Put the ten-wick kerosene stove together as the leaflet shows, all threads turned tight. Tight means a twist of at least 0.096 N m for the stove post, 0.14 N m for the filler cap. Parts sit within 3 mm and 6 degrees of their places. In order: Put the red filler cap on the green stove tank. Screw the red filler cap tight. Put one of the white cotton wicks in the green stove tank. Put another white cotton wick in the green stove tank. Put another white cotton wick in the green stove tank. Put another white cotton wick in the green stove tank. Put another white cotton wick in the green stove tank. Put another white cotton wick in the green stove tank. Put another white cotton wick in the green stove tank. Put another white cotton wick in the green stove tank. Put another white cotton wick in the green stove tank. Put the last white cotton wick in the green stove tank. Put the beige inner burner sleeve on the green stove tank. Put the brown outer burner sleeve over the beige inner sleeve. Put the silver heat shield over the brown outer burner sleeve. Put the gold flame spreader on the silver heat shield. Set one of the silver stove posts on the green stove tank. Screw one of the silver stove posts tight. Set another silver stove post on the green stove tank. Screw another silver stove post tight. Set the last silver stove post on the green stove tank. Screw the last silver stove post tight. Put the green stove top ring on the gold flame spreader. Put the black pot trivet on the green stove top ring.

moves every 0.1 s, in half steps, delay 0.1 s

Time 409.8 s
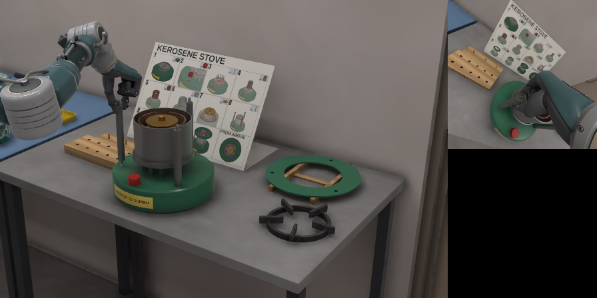C524 R438651663499600504560497580005t515532624i516559626m506545563r490543556l478542551e410614560

hold
hold
hold
hold
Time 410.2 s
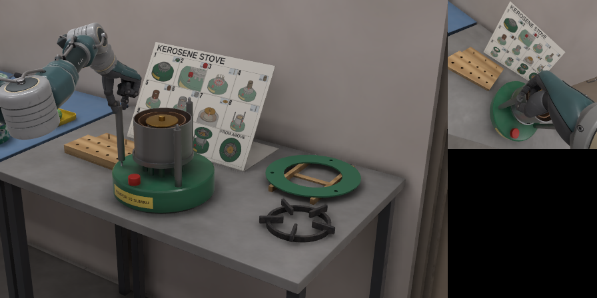C524 R438651663499600505560496580005t515532624i516559626m506545563r490543556l478542551e409614559

hold
hold
hold
hold
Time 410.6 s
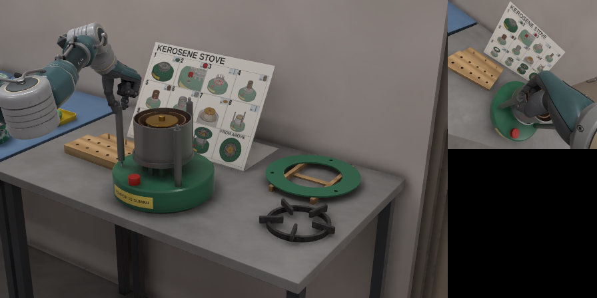C524 R438651663499600505560496580005t515532624i516559626m506545563r490543556l478542551e410614559

hold
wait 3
R498502500
hold
R500502500
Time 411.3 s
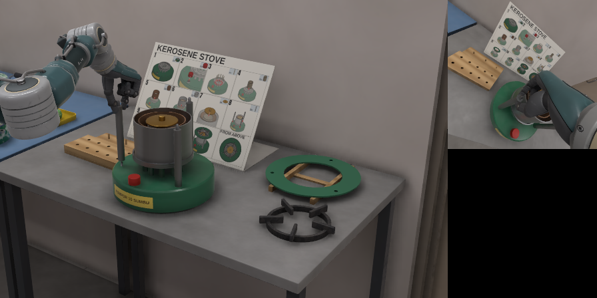C524 R438651663499600505560496580005t515532624i516559626m506545563r490543556l478542551e409614559

hold
Rt502512496
hold
hold
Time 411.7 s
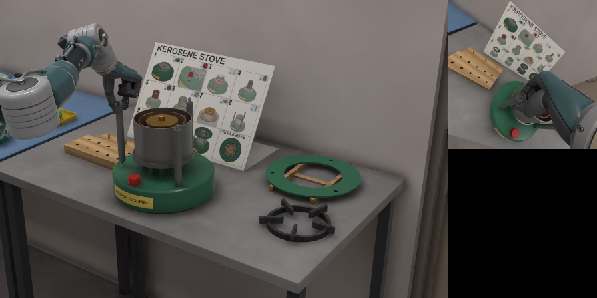C524 R438651663499600505560496580005t515532624i516559626m506545563r490543556l478542551e410614559

R496502500
R494504500
R494506500
R496506500
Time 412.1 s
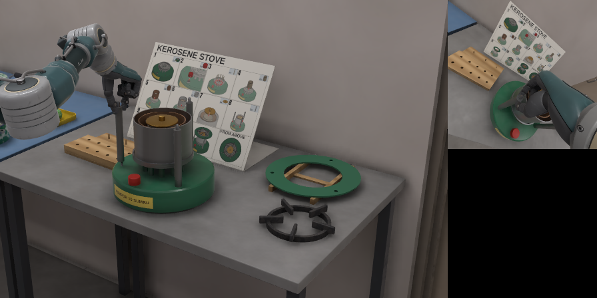C524 R438652663499600505560496580005t515532624i516559626m506545563r490543556l478542551e409614559

R498506500
hold
R498500500
hold
hold
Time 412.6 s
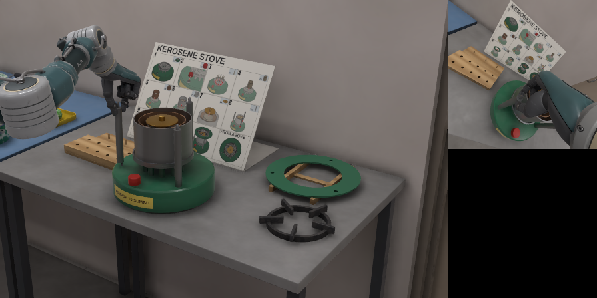C524 R438652663499600505560497580005t515532624i516559626m506545563r490543556l478542551e409613558

hold
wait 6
R496496502
R496494502
R498494500
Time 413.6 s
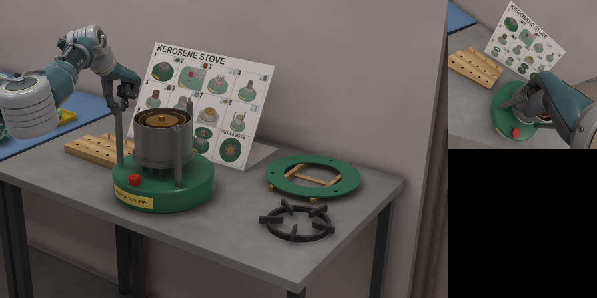C524 R437652663499600505560496580005t515532624i516559626m506545563r490543556l478542551e409614559

hold
hold
hold
hold
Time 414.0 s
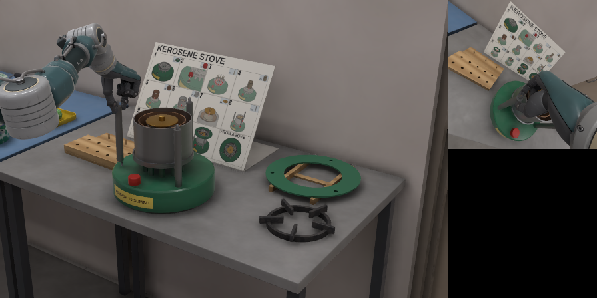C524 R438651663499600505560496580005t515532624i516559626m506545563r490543556l478542551e409613559

hold
hold
hold
hold
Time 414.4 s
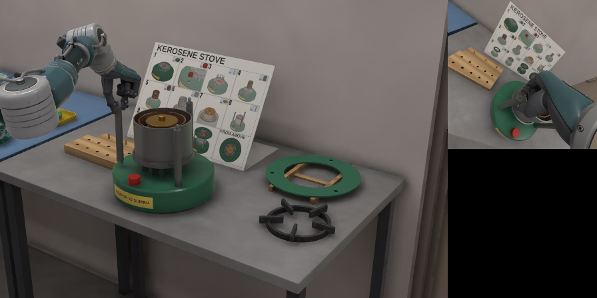C524 R438651663499600505560496580005t515532624i516559626m506545563r490543556l478542551e409613559

hold
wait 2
R498502502
R500504504
R502504504
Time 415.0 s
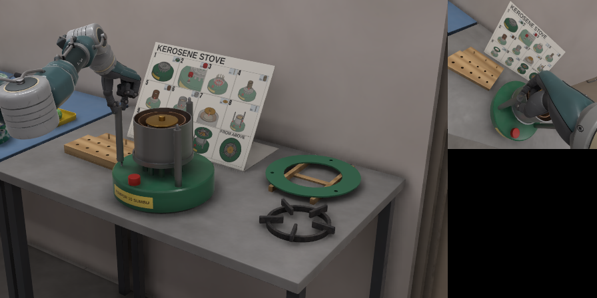C524 R438652663499600505560496580005t515532624i516559626m506545563r490543556l478542551e410614559

R500504502
R498506500
R498506500
R498506500
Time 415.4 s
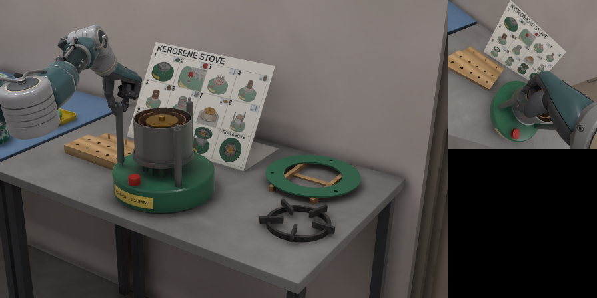C524 R438652663499600505560496580005t515533624i516559626m506545563r490543556l478542551e410614559

R498510500
R498500500
hold
hold
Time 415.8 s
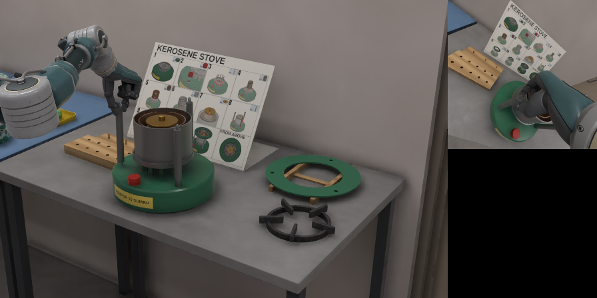C524 R438652663499600505560496580005t516533624i516559626m506545563r490543556l478542551e410614559

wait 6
R498496500
R498492500
hold
hold
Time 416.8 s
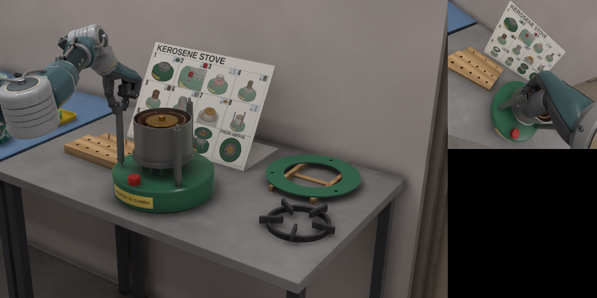C524 R438651663499600505560496580005t516533624i516559626m506545563r490543556l478542551e410614559

hold
hold
hold
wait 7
R498502502t500511497i502487495
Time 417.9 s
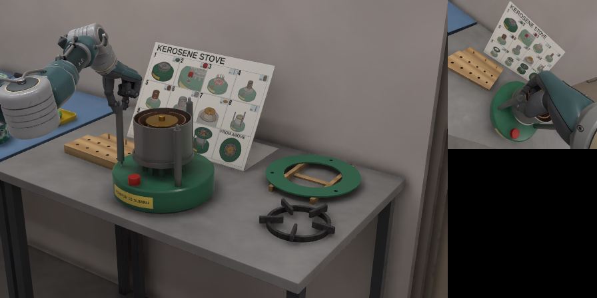C524 R438651663499600505560496580005t516533624i516559626m506545563r490543556l478542551e410614559

R500504502
R500506502
R498506502
R498506500
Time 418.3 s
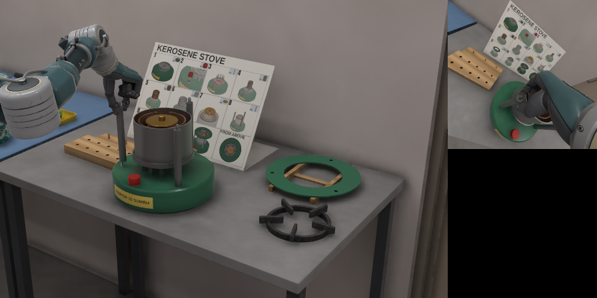C524 R438652663499600505560497580005t515532624i516559625m506545563r490543556l478542551e410614559

R498506500
R498508500
R498500502
hold
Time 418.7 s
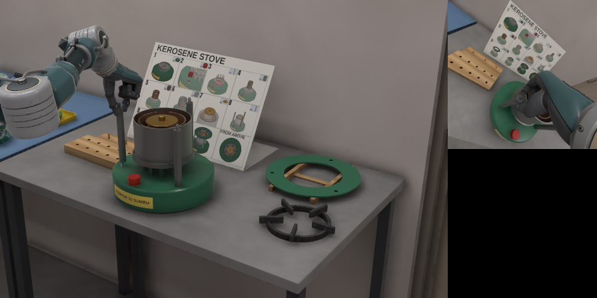C524 R438652663499600505560496580005t515532624i516559625m506545563r490543556l478542551e410614559

hold
Rt502512497
hold
hold
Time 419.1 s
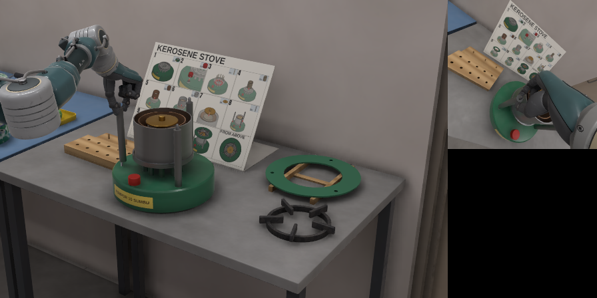C524 R438652664499600505560496580005t515532624i516558625m506545563r490543556l478542551e410614559

hold
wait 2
R498496500
R498492500
hold
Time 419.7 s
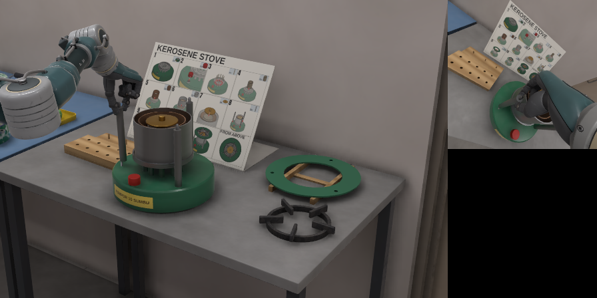C524 R438651663499600505560496580005t515532624i516558625m506545563r490543556l478542551e410614559

R498498502
Rt502513496i502489496
hold
hold
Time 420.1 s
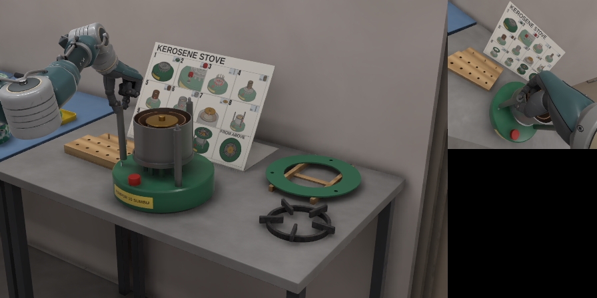C524 R438651664499600505560496580005t515532624i516559625m506545563r490543556l478542551e410614560

hold
R498500500
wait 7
R496500498
R494500496
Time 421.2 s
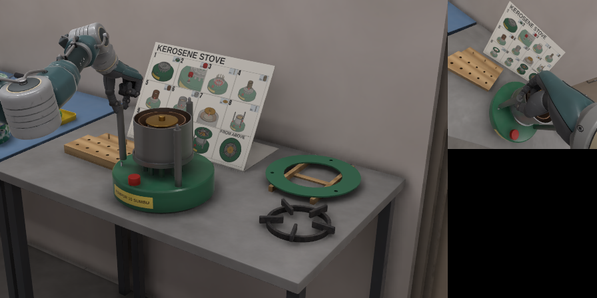C524 R438651663499600505560496580005t515532624i516559625m506545563r490543556l478542551e410614559

R492502494
R492502494
R494502496
R496504498
